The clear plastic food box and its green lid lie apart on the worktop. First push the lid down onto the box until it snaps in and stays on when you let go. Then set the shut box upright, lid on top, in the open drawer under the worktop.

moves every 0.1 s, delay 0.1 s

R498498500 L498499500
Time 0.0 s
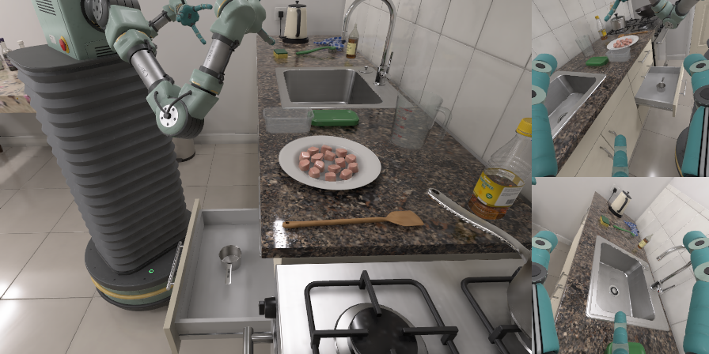C536 R491536507520517596597487482142t500418647i571541647m429541647e443581428 L429556609550516415418476447142t500582647i571459647m429459647e340578637

R501501499499502501500
R505505498498506503500
R510510496496510506500
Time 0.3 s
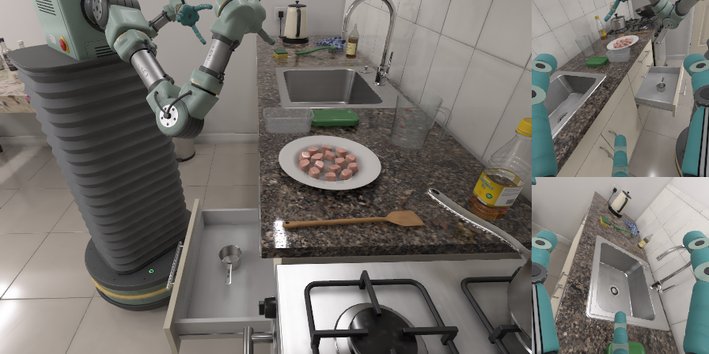C536 R491536507520518596597487482142t500418647i571541647m429541647e443581428 L429556608550516415418476447142t500582647i571459647m429459647e340578637

R515515494495515509500
R520518492493518511500
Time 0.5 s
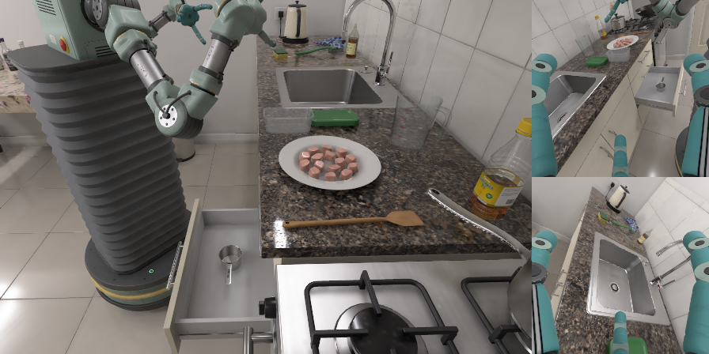C536 R493538506524520595597489477142t500418647i571541647m429541647e442581427 L429556609550516415418476447142t500582647i571459647m429459647e340578637

R522520491493520511500
R523520492492521512500
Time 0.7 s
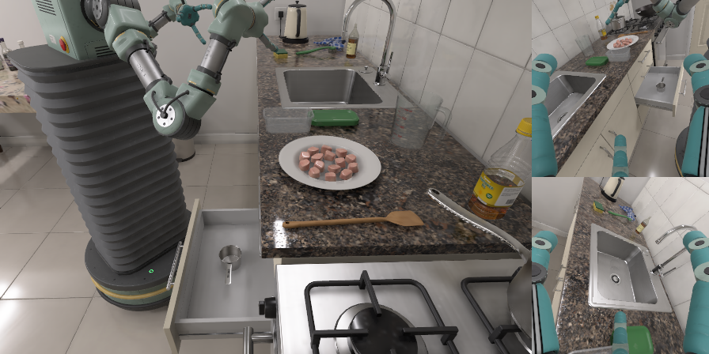C536 R496541505532525592595494469142t500418647i571541647m429541647e441581426 L429556609550516415418476447142t500582647i571459647m429459647e340578637

R523521492492521512500
R523520492492521512500
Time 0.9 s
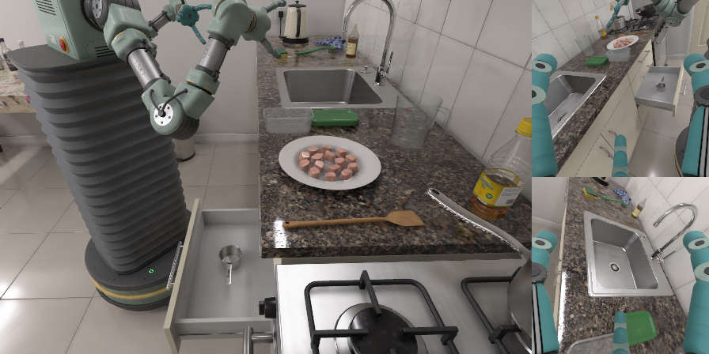C536 R500545504540530587591498459142t500418647i571541647m429541647e440580424 L429556609550516415418476447142t500582647i571459647m429459647e340578637

R523521492492521512500
R523520492492521512500
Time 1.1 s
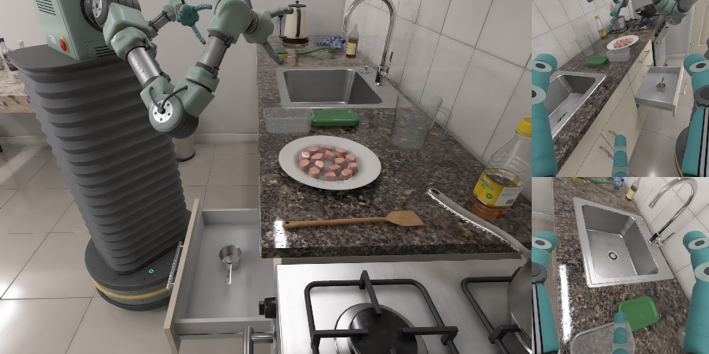C536 R505548502547537580586503449142t500418647i571541647m429541647e441577423 L429556609550516415419476447142t500582647i571459647m429459647e340578637

R523520493492521512500
R523521493492521512500
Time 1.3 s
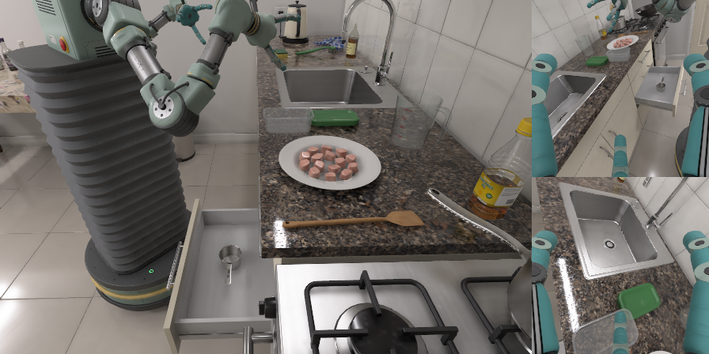C536 R509552501553544573579506439142t500418647i571541647m429541647e442575422 L429556609550516415419476447142t500582647i571459647m429459647e340578637

R524521493492521512500
R524521493492521512500
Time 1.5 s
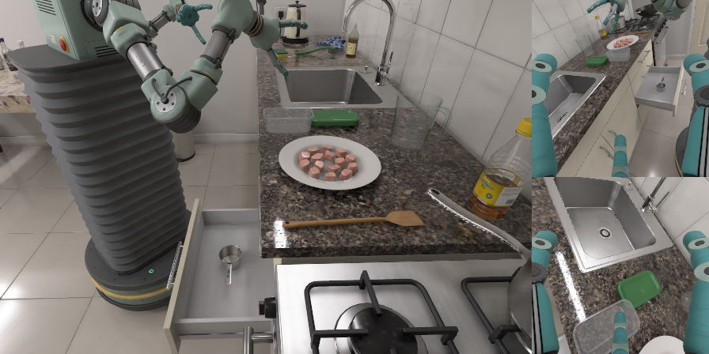C536 R513556499557551565571508430142t500418647i571541647m429541647e444572421 L429556609550516415419476447142t500582647i571459647m429459647e340578637

R524521493492520512500
R524520492492520512500
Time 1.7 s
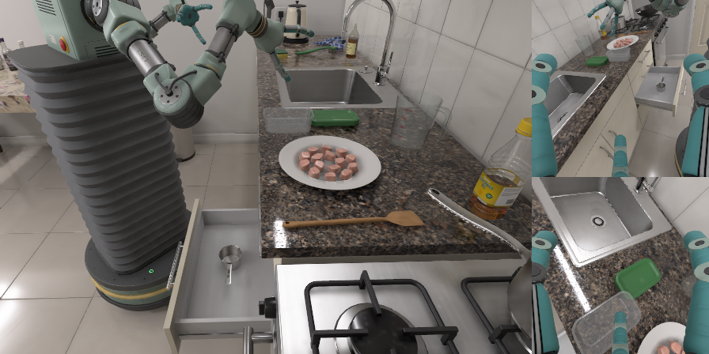C536 R517560498560557556562510422142t500418647i571541647m429541647e446568420 L429556609550516415419476447142t500582647i571459647m429459647e340578637

R524520492492521512500
R524520492492521511500
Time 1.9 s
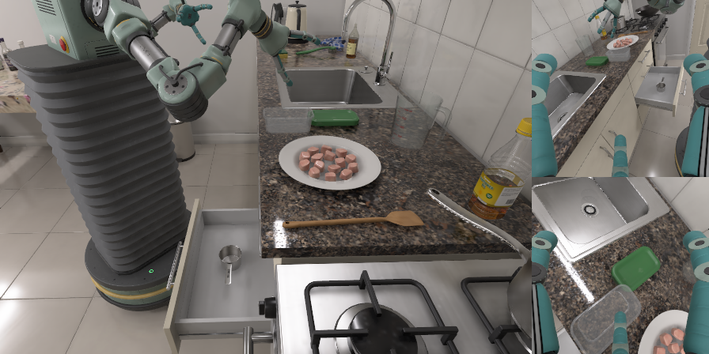C536 R521564497562564546553510416142t500418647i571541647m429541647e450563421 L429556609550516415419476447142t500582647i571459647m429459647e340578637

R524520493492521511500
R524521493492521512500
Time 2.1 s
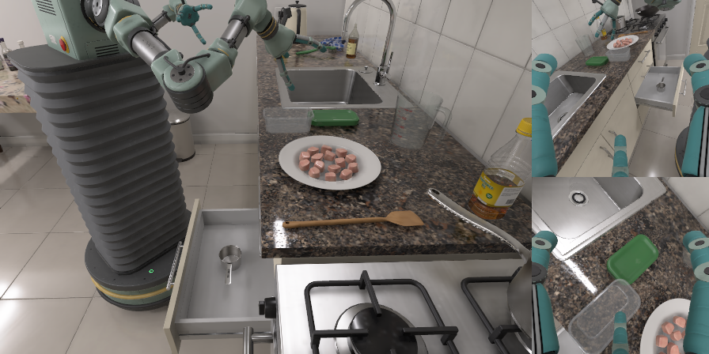C536 R525567495562569536542510410142t500418647i571541647m429541647e453558421 L429556609550516415419476447142t500582647i571459647m429459647e340578637

R525521493492520512500
R524520493492520511500
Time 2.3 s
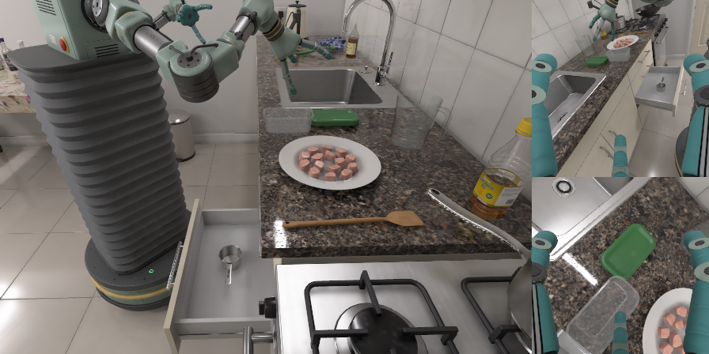C536 R529571494561575526531508405142t500418647i571541647m429541647e458551422 L429556609550516415419476447142t500582647i571459647m429459647e340578637

R522518493493518510500
R519515492494517509500
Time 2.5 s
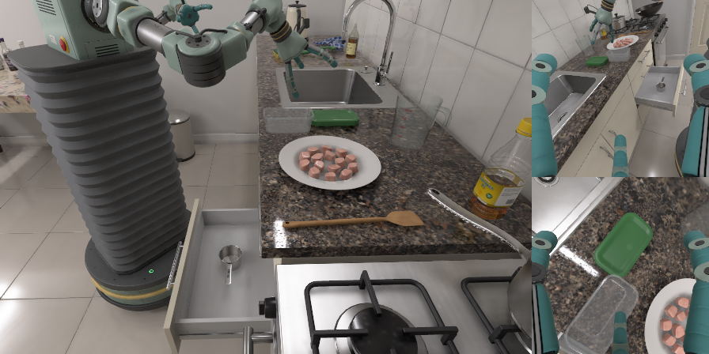C536 R533575493558580517520506402142t500418647i571541647m429541647e462543425 L429556609550516415419476447142t500582647i571459647m429459647e340578637

R515511492495514507500e518428523
R510507494497510505500e513444521
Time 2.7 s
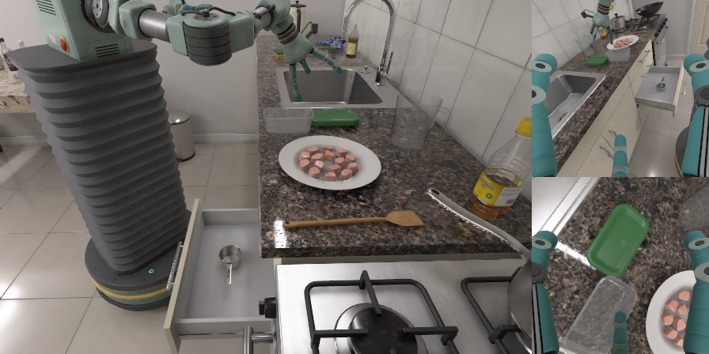C536 R537578492555583508510503401142t500418647i571541647m429541647e466532427 L429556609550516415419476447142t500582647i571459647m429459647e340578637

hold
hold
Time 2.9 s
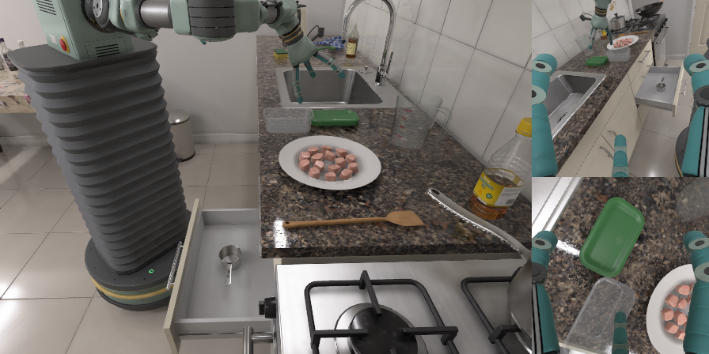C536 R539580490552585503503501400142t500418647i571541647m429541647e468522431 L429556609550516415419476447142t500582647i571459647m429459647e340578637

L499498499
hold
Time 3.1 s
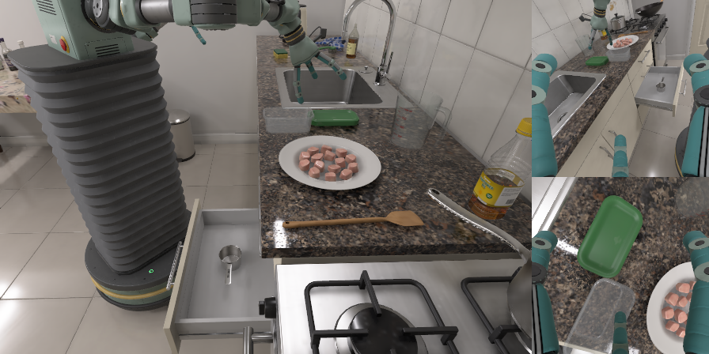C536 R540581490551586501501501400142t500418647i571541647m429541647e469519432 L429556609550516415419476447142t500582647i571459647m429459647e340578637

hold
hold
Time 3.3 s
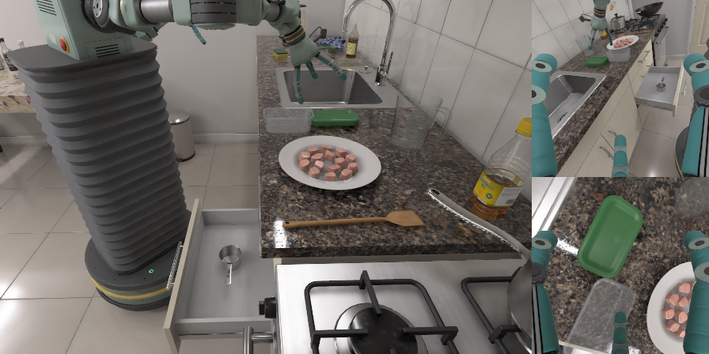C536 R540581490551586501501501400142t500418647i571541647m429541647e469519432 L429556608550516415418476447142t500582647i571459647m429459647e340578637

L498499500
hold
R496496498
hold
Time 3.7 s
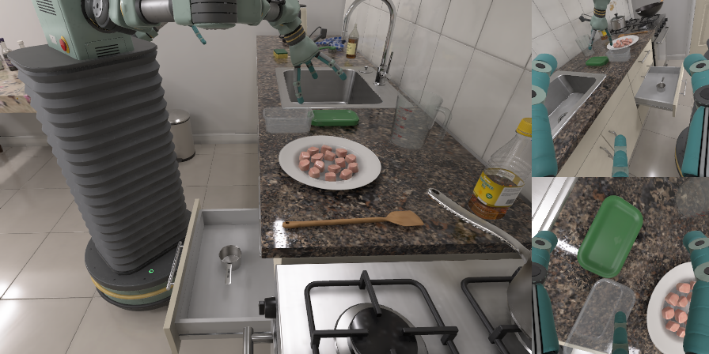C536 R540581490551586501501501400142t500418647i571541647m429541647e469519432 L429556609550516415418476447142t500582647i571459647m429459647e340578637

R496496498
hold
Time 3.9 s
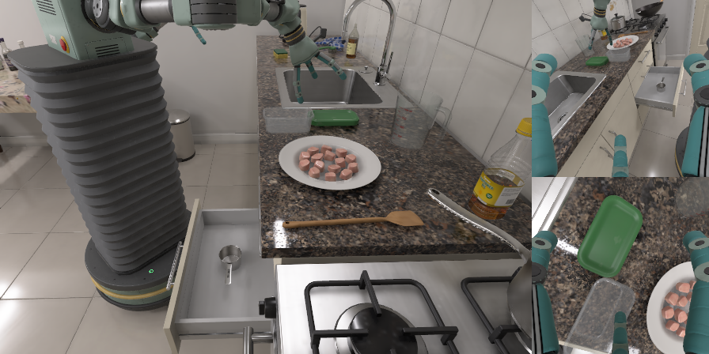C536 R540580490551586501501501400142t500418647i571541647m429541647e469520432 L429556608550516415418476447142t500582647i571459647m429459647e340578637

hold
hold
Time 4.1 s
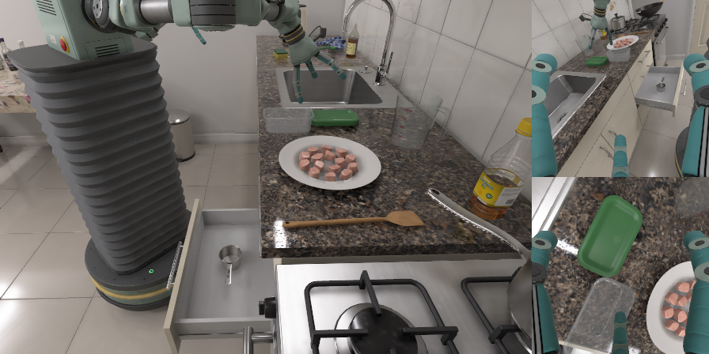C536 R539580490551586501501501400142t500418647i571541647m429541647e469520432 L429556608550516415418476447142t500582647i571459647m429459647e340578637

hold
R498498497
R498497495499501500500
R499497492
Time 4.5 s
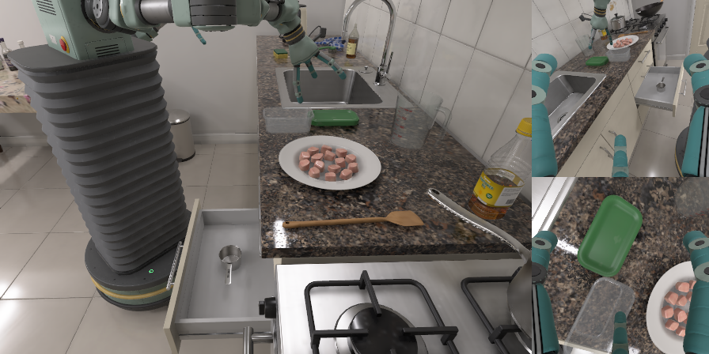C536 R539580490551586501502501400142t500418647i571541647m429541647e469520431 L429556609550516415419476447142t500582647i571459647m429459647e340578637

R500496489499502499500e498502497
R500497487500502499500e497507495
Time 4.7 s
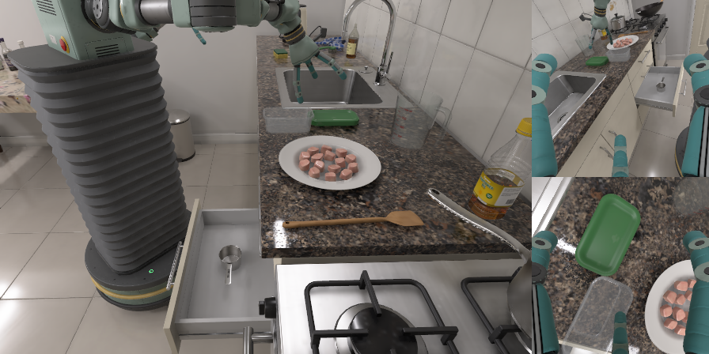C536 R540580489551586500501500400142t500418647i571541647m429541647e468520431 L429556608550516415419476447142t500582647i571459647m429459647e340578637

R500498485500502499500e497509495
R500499486500502499500
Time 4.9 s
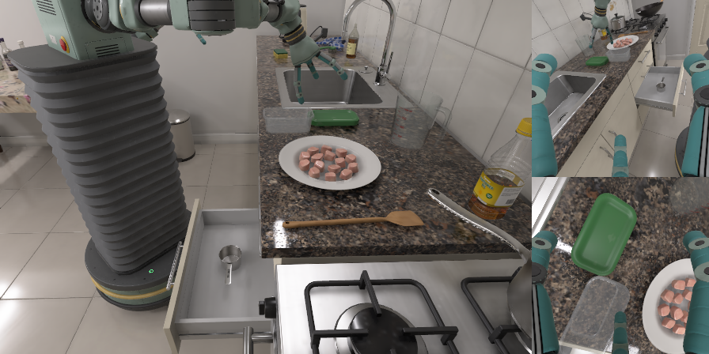C536 R540580487552586500500500400142t500418647i571541647m429541647e468522430 L429556609550516415418476447142t500582647i571459647m429459647e340578637

R500500488500502499500
R499501491e498517497
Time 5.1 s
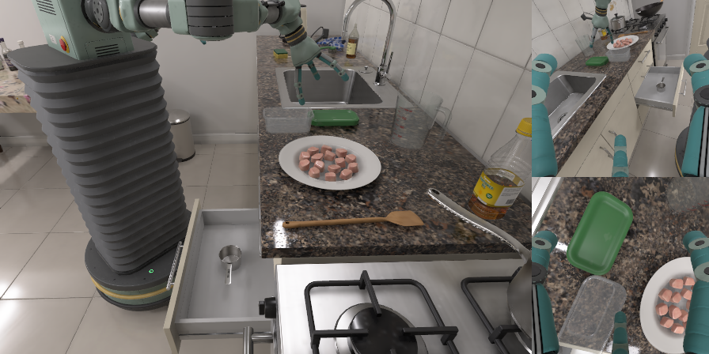C536 R541580485552585499499500400142t500418647i571541647m429541647e467524429 L429556608550516415418476447142t500582647i571459647m429459647e340578637

R498502494e499519499 Le503499500
R498502498e501520500
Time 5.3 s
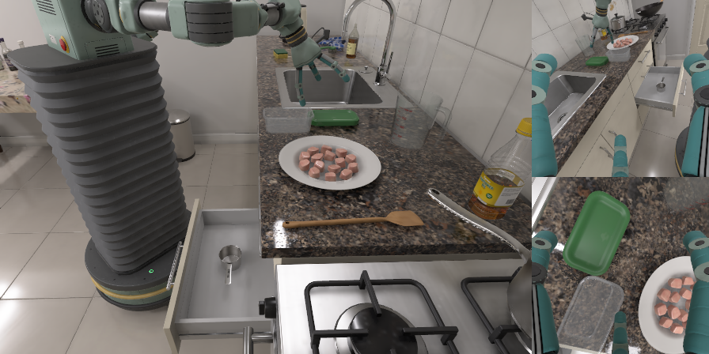C536 R541580484552585499498500400142t500418647i571541647m429541647e467526428 L429556608550516415418476447142t500582647i571459647m429459647e340578637

R498502503e503523503
R498501507500499500500
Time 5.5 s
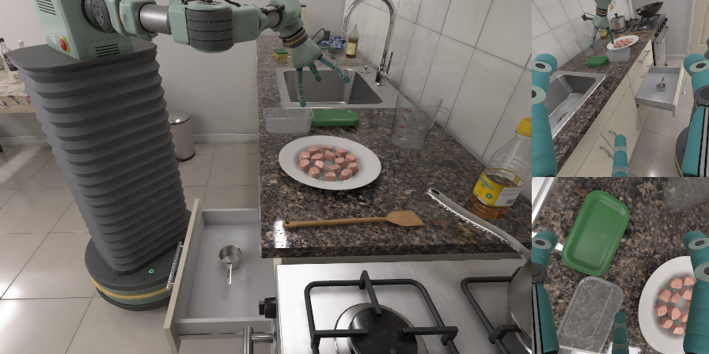C536 R541581483552585499498500400142t500418647i571541647m429541647e467529428 L429556609550516415419476447142t500582647i571459647m429459647e340578637

R498499510500498500500
R498498513500497500500e506519509
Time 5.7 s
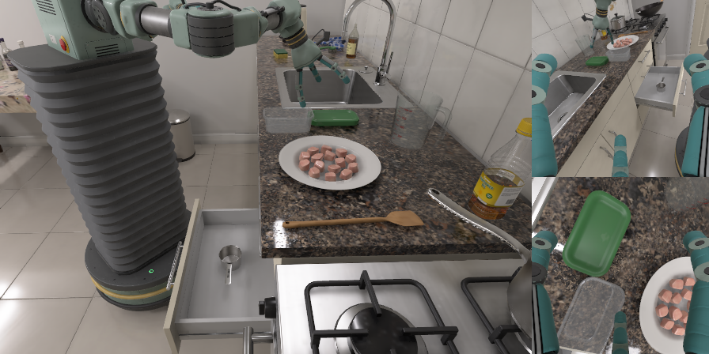C536 R541581484552585499498500400142t500418647i571541647m429541647e467532429 L429556608550516415419476447142t500582647i571459647m429459647e340578637

R499498513e506514509
R499498512500498499500e505512508
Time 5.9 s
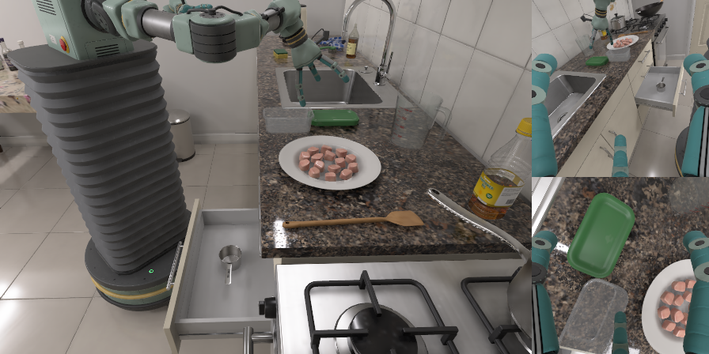C536 R541581486552585500499500400142t500418647i571541647m429541647e468535430 L429556608550516415419476447142t500582647i571459647m429459647e340579637

R499497509
hold
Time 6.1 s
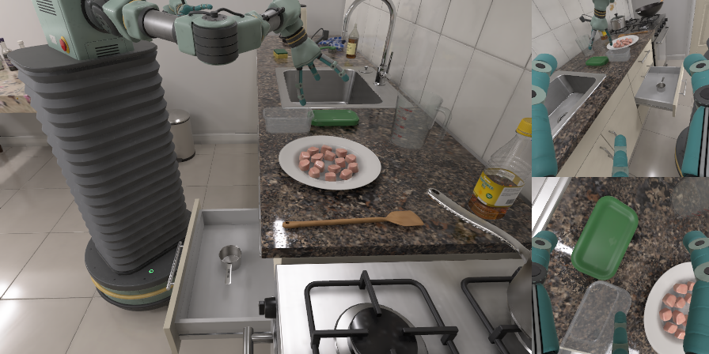C536 R542581489553585501501500400142t500418647i571541647m429541647e469536431 L429556609550516415419476447142t500582647i571459647m429459647e340579637

R498498502500499500500
hold
